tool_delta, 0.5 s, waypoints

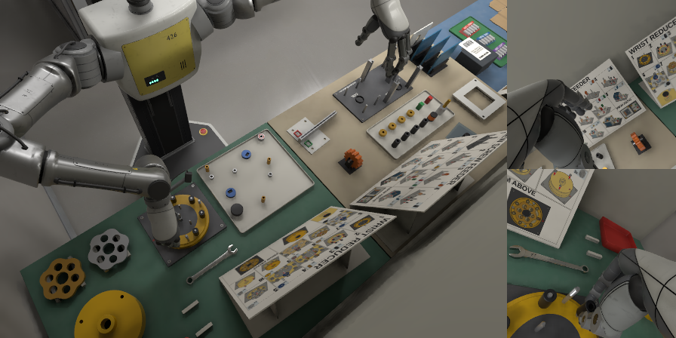R -182 957 276, 0 100 0, 20 0 -98, 5, tips 16 35 134, 17 63 135, 7 48 68, -12 47 60. L 333 620 655, 0 100 0, -60 0 80, 104, tips 9 10 133, 25 -112 135, 7 -113 135, -11 -113 131. Base. Camera 1025, 4 88 46, 100 -4 0

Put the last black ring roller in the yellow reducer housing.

R500498510500500500495t499514496i502487495m500500500r500499500 L500500500500500500500 B500500500
